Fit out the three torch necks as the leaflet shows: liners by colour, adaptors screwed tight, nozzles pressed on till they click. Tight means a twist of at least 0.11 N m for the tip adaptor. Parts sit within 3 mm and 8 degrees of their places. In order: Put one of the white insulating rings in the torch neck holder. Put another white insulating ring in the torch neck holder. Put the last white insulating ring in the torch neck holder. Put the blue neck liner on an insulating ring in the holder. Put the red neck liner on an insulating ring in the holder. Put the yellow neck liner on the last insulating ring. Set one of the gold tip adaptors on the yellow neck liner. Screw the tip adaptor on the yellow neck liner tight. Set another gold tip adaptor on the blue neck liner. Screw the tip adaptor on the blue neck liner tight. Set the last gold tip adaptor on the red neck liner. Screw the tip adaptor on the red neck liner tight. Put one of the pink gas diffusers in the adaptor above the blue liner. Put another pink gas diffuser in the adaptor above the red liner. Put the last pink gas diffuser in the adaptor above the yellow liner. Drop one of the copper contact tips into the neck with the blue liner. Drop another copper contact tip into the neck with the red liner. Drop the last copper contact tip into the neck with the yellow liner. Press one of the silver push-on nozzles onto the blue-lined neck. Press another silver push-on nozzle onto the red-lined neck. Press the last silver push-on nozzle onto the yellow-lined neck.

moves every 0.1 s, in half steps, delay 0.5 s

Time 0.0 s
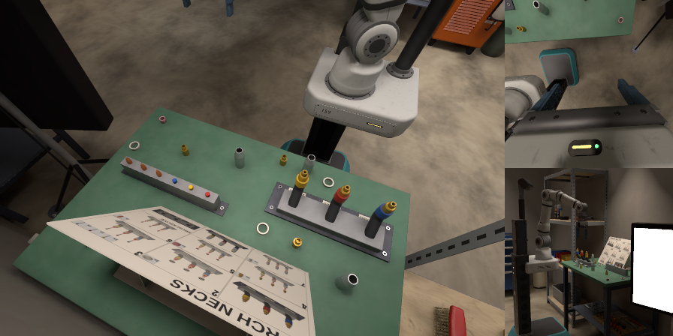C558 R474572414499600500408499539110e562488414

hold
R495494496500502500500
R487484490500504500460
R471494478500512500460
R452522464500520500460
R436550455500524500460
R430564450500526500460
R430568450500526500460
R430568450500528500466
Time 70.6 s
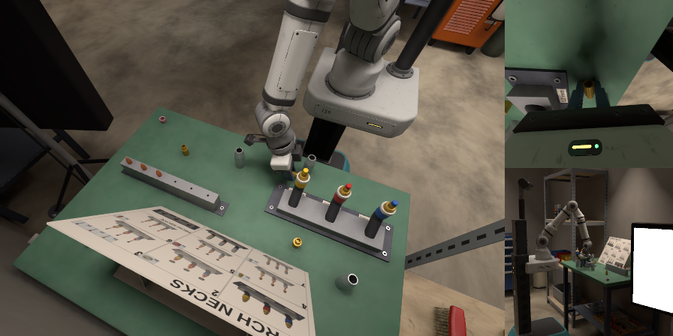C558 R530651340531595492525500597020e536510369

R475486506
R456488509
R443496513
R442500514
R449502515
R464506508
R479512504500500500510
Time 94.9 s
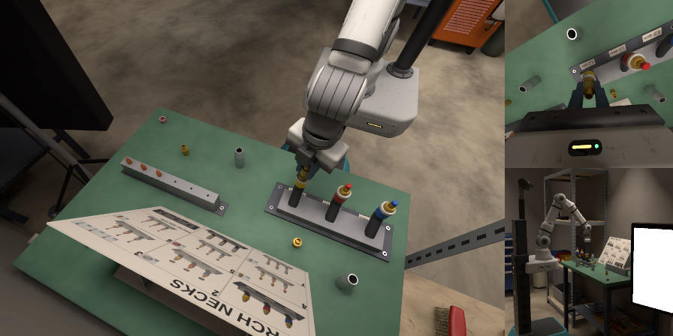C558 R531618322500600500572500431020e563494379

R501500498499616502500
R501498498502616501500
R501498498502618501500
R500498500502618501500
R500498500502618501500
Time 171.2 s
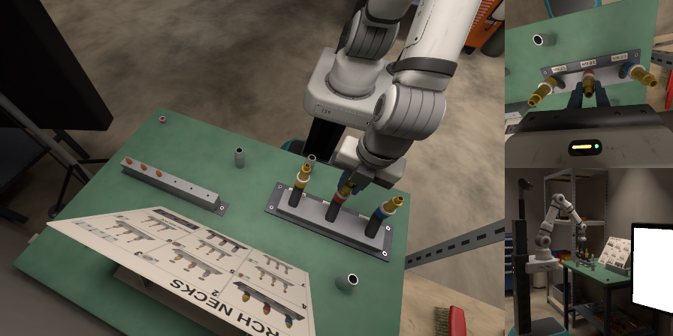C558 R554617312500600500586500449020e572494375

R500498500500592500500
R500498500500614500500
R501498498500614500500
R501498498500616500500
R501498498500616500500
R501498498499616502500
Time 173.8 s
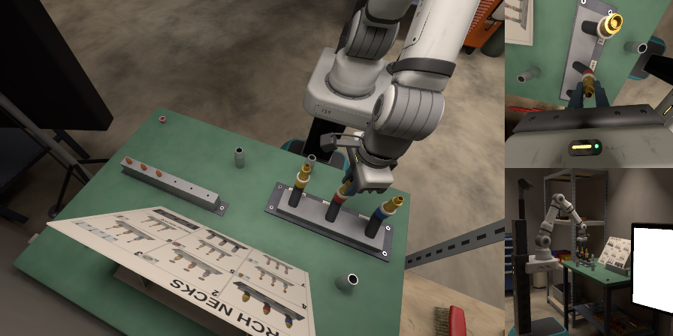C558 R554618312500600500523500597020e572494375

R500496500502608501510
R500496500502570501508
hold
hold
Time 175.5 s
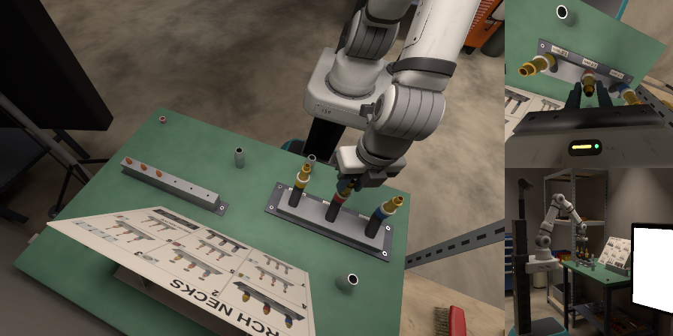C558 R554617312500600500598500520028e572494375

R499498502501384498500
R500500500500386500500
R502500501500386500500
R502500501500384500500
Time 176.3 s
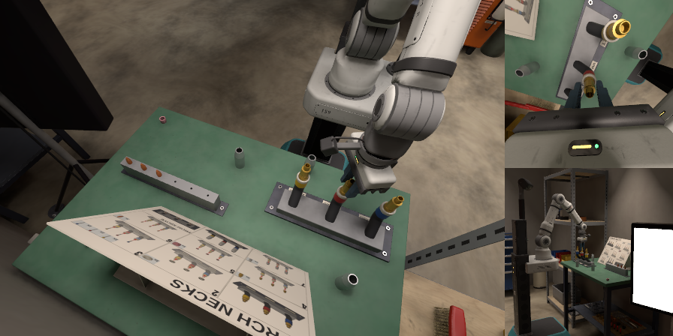C558 R554617312500600500473500596028e572494375

R499498502498386499500
R499500502500386500500
R498500499500384500500
R501500498500384500500
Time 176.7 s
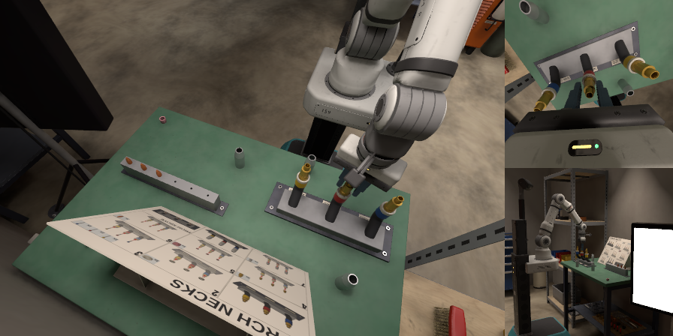C558 R554617312500600500411500546028e572495375

R500498500500384500500
R500500500500384500500
R500500500500384500500
R500500500500386500500
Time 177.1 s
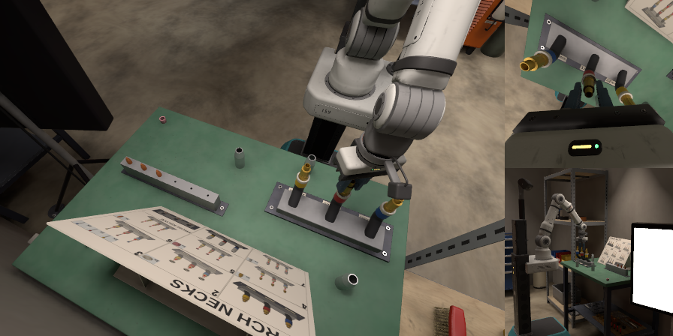C558 R554617312500600500406500466028e572494375

R500498500500386500500
R500500500500384500500
R500500500500384497500
R500500500500384497500
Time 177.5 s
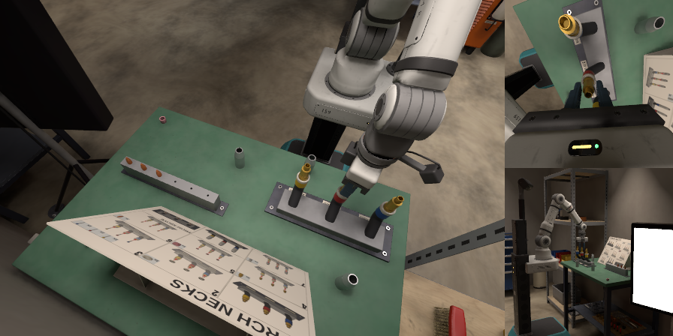C558 R554617312500600500461500408028e572494375

R500498500500392500500
R500500500500430500500
R502500501500472500500
hold
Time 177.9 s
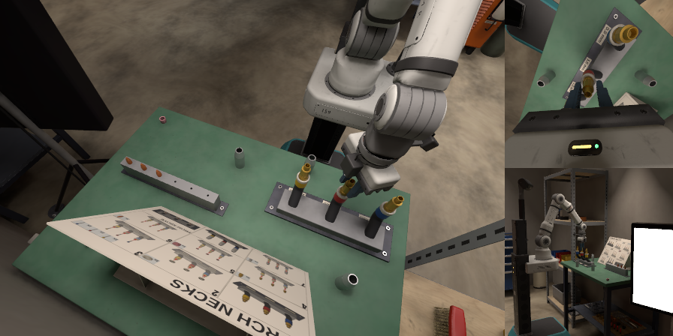C558 R554617312499600500541500409028e572494375

R500500500500500500472
hold
hold
hold
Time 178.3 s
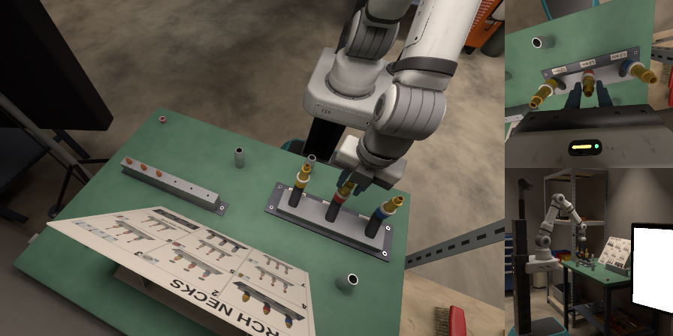C558 R554617312500600500586500449028e572494375

hold
hold
hold
hold
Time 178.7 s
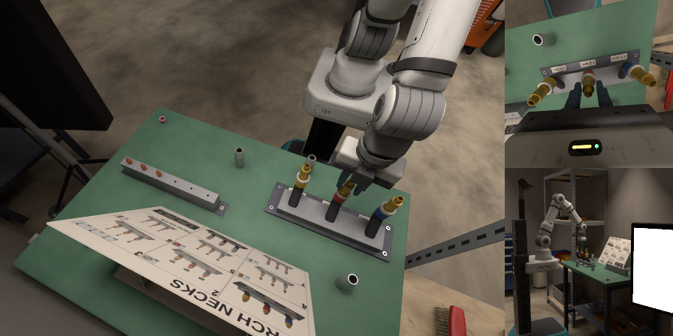C558 R554617312500600500586500450021e572494375

R502498501500542500500
R502498501500584500500
R502498501500604500500
R503498500499606502500
R503498500499608502500
R503498500500608500500
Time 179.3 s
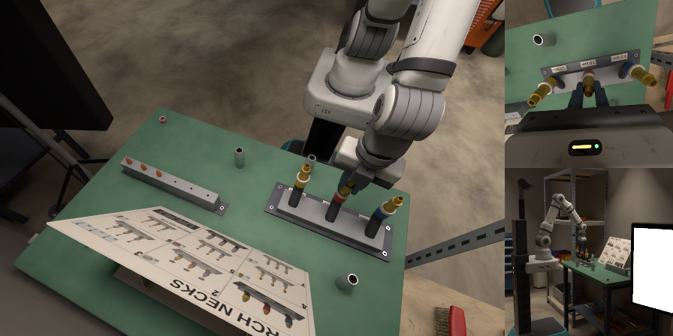C558 R554617312500600500585500448020e572494375

R503498500500606500500
R503498500500606500500
R502498497500606500500
R502498497500608500500
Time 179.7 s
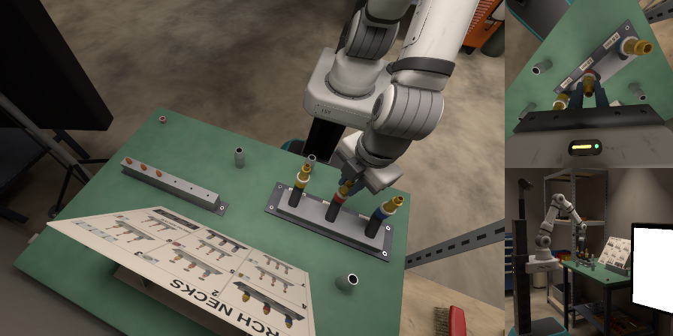C558 R554617312500600499530500404020e572494375

R502498497500608500500
R502498497500606500500
R502498497500606500500
R501498496500606500500
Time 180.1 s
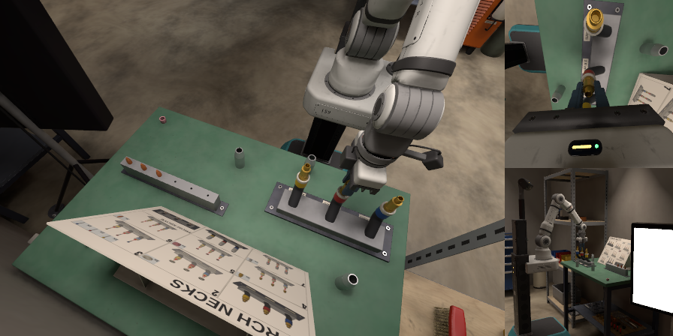C558 R554617312500600500457500410020e572494375

R501498496500608500500
R501498496499608502500
R501498496499606502500
R500498497499602502500
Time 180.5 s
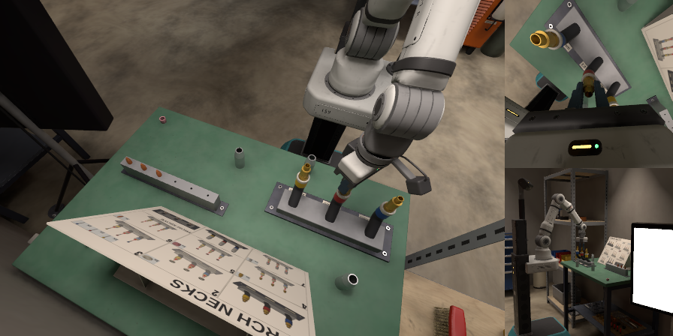C558 R554618312500600500407500464020e572494375

R498498496500580500500
R498498496500556500500
R498498496499542502500
R498498496499538502500
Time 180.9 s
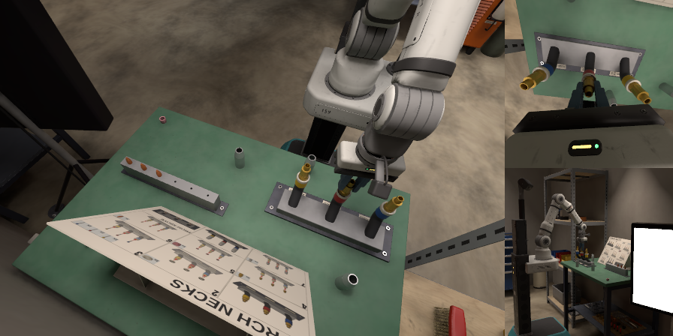C558 R554618312500600500407500537020e572494375

R498498496499538502500
R498498496499538502500
R498498496500530500500
R500500500500492500500
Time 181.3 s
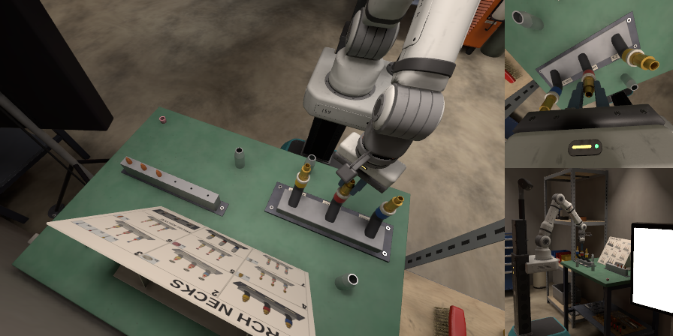C558 R554618312501600500437500578020e571494375

hold
hold
hold
hold
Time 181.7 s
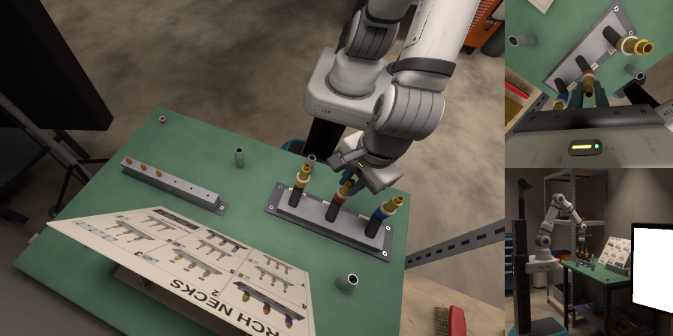C558 R554618312501600500459500591020e571495375

R500500500500510500500
R500500500500520500500
R500500500500518500500
hold
hold
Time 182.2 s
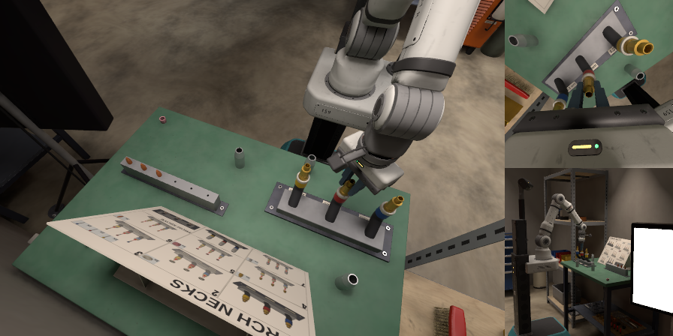C558 R554618312501600500453500588020e572494375

R500500500500502500512
hold
hold
hold
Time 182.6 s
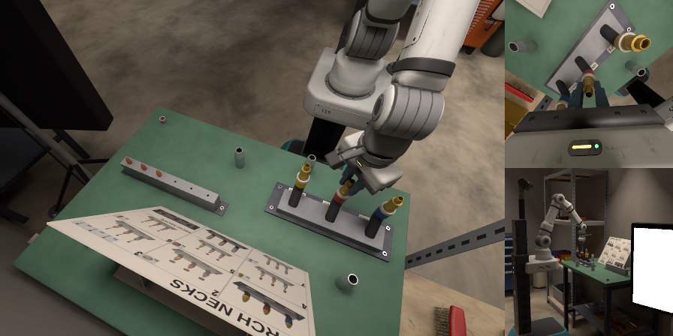C558 R554618312501600500461500592020e572494375

hold
hold
R500484500
R500468500
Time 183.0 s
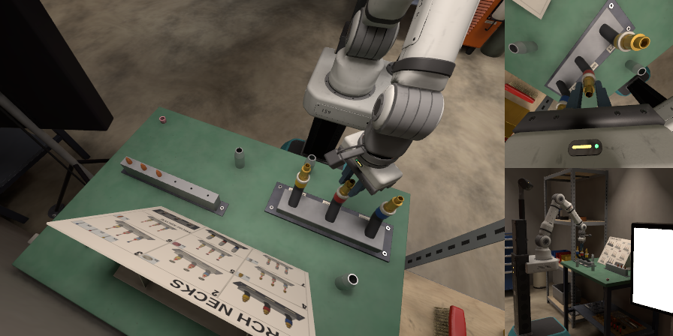C558 R554618312501600500462500593032e572494375

R500448500
R500442500
R500446500
R500460500502500501500
R500480500
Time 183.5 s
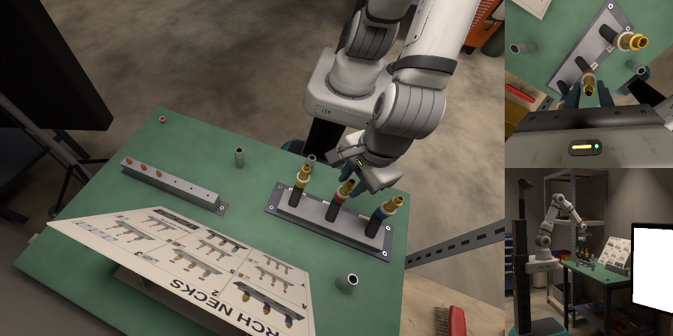C558 R554615312501600500462500593032e572494377

R500494500
hold
hold
hold
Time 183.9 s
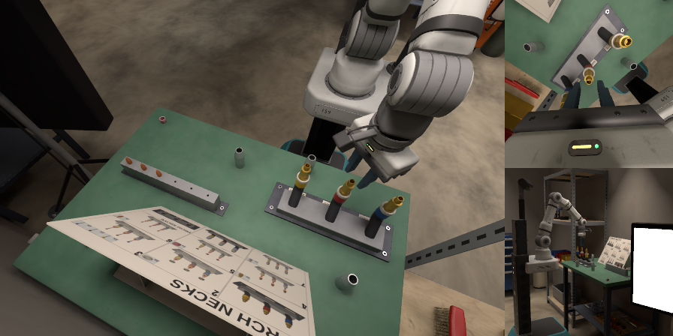C558 R554604312500600500462500593032e574491383

B499500495
B497500488
B495500476
B493500463
R499500502 B490500451
R499500502 B488500439
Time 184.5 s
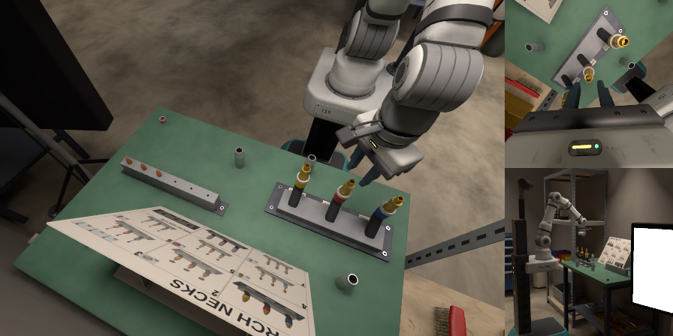C558 R554604312500600500462500593032e574491384

R499500502 B487499427
R497500500 B486499415
B483500404
R500498503 B482499394
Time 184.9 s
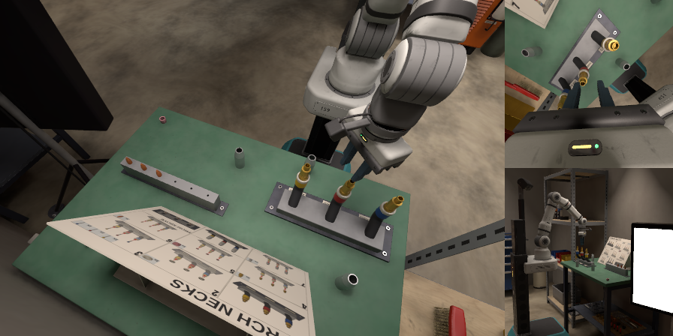C558 R549604317500600500468500595032e573491387

B482497387
B481498377
B479499370
B479497368
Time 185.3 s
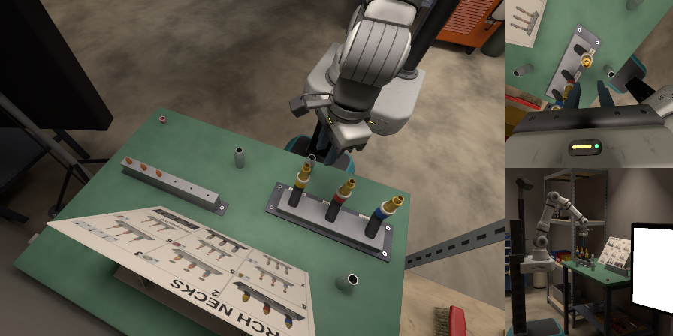C558 R536604329500600501482500598032e571491394

B481495365
B479497358
R506498499 B480496356
R502498501 B483492363
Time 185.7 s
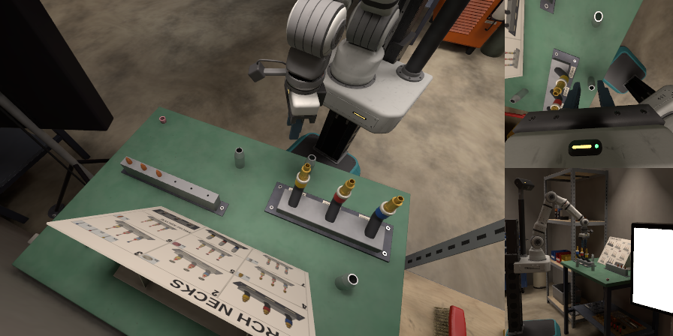C558 R522603348500600500503500600032e569491405

B484494366
B483496371
B487492384
B488490393
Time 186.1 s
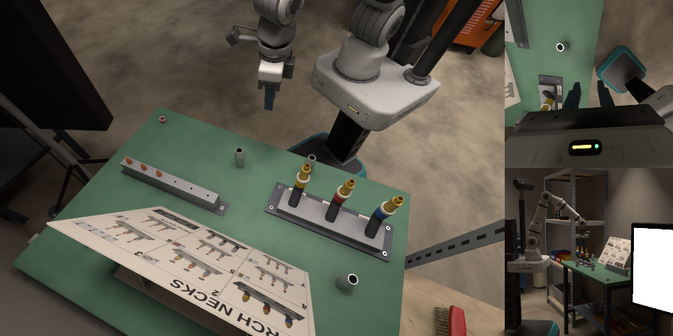C558 R511603372500600500525500597032e569491417

R493504502 B486494403
R512496491 B488491415
B491488430
B492489440
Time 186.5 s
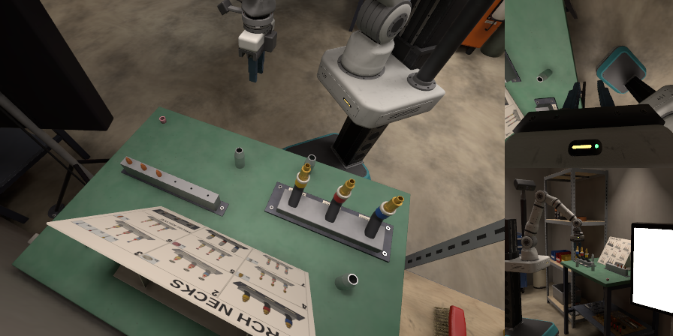C558 R502603398500600500547500588032e569491428

R504498495 B494489452
hold
R497502500 B501487480
B507487490
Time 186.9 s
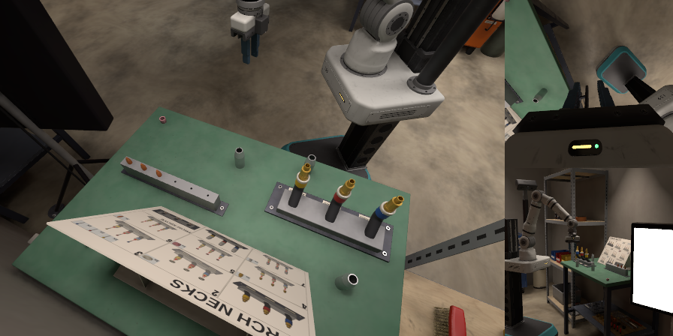C558 R499604416501600500560500580032e571491435

R500500497 B514487504
B521488517
R500500497 B527488528
B533489536
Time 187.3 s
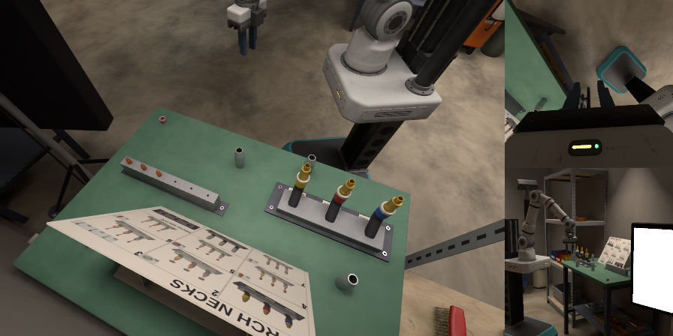C558 R498603424500600500566500575032e570491438

B538491544
R498502499500498500500 B543492551
B546494556
R501500498 B549496560
